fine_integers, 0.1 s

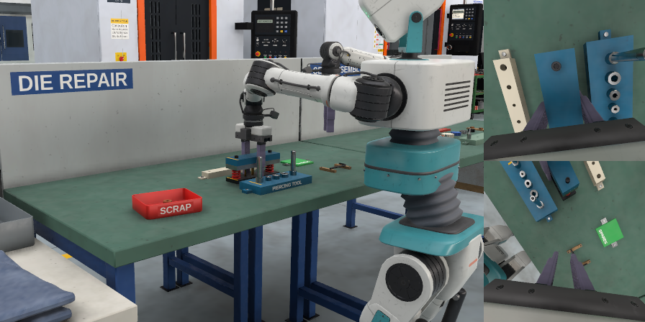R 430 -179 162, 0 0 -100, 71 -70 0, 32. L 566 56 17, -1 0 -100, -99 12 1, 56. Base. Camera -593 1431 448, 65 -73 -21, -75 -66 1
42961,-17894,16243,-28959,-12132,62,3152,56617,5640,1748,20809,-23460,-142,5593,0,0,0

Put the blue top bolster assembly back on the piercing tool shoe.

42742,-17923,16317,-28966,-12136,14,3152,56737,5495,5648,20858,-23475,12,4238,5,0,-3
